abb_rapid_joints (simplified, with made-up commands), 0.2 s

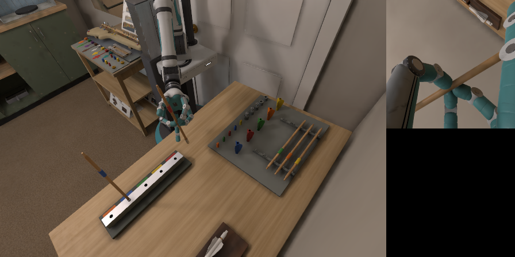R joints 38 8 131 -10 -41 -74, 571 -366 223, 84 -52 -15, 54 83 16, 5, tips 0 -10 131, 100 -33 140, 6 8 131, -6 8 131, -90 -29 145. Torso joints 530. Base. Camera 977 -563 718, -55 34 -76, 63 76 -11
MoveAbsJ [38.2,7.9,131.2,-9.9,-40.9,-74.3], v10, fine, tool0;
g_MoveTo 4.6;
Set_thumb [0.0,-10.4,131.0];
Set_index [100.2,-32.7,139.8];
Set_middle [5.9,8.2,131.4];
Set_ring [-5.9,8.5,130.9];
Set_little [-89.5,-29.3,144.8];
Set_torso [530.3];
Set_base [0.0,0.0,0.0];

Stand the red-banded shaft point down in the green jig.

MoveAbsJ [41.8,10.1,132.5,-10.4,-51.1,-81.3], v200, fine, tool0;
g_MoveTo 0.0;
Set_thumb [0.0,3.0,119.0];
Set_index [100.8,-32.5,139.4];
Set_middle [-2.3,-3.1,120.0];
Set_ring [1.5,-2.4,120.2];
Set_little [-89.3,-29.2,145.0];
Set_base [-0.1,0.1,0.0];
